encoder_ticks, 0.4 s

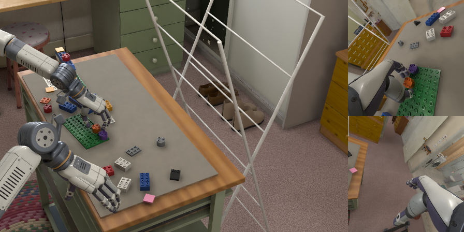R joints 95 31 -69 94 -117 94 -123, 615 -107 295, 0 0 -100, 100 0 0, 96, tips 15 -12 123, 21 106 124, 4 106 125, -13 107 122, -28 104 102. L joints 43 92 -62 107 69 -37 25, 485 483 41, 1 1 -100, -100 2 -1, 41, tips 15 -19 124, 24 -75 125, 6 -75 125, -10 -41 60, -21 -40 54. Torso joints 695. Base. Camera 855 -947 1214, -5 79 -61, 100 9 4
3123,2396,1258,3120,713,3120,654,96,15,-12,123,21,106,124,4,106,125,-13,107,122,-28,104,102,2541,3091,1343,3268,2831,1632,2337,41,15,-19,124,24,-75,125,6,-75,125,-10,-41,60,-21,-40,54,695,0,0,2048

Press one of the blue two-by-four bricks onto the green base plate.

3124,2396,1258,3120,713,3121,654,96,15,-12,123,21,106,124,4,106,125,-13,107,122,-28,104,102,2598,3177,1297,3267,3042,1659,2098,39,15,-20,125,24,-74,125,6,-74,126,-10,-40,65,-21,-39,59,695,0,0,2048
